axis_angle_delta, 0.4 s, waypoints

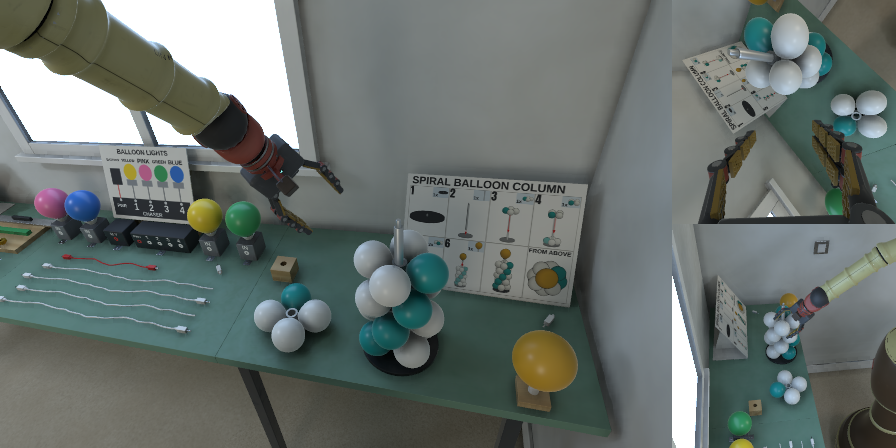R 651 155 372, 54 -9 -83, -78 30 -54, 89. Camera 192 -329 822, 57 56 -60, 63 -77 -10

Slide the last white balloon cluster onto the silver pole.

position: -5.3 -0.8 -9.0; rotation: -0.11 0.08 0.99 29.4
